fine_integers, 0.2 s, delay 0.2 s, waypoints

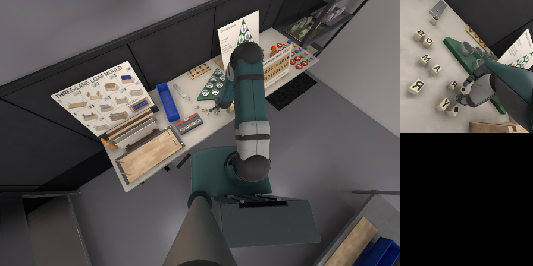R 563 12 23, 2 -11 -99, 99 16 0, 15, tips 15 26 124, 16 68 126, 7 44 74. Base. Head -3 68. Camera -3 170 893, 37 -2 -93, -5 -100 0
56267,1194,2329,19843,23223,-1158,1507,1539,2564,12435,1564,6767,12584,653,4376,7436,0,0,0,-462,11872

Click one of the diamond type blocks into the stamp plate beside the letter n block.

56270,1191,2341,19833,23247,-1131,0,1501,3335,12438,1614,5602,12597,665,4278,7370,0,1,-1,-469,11865
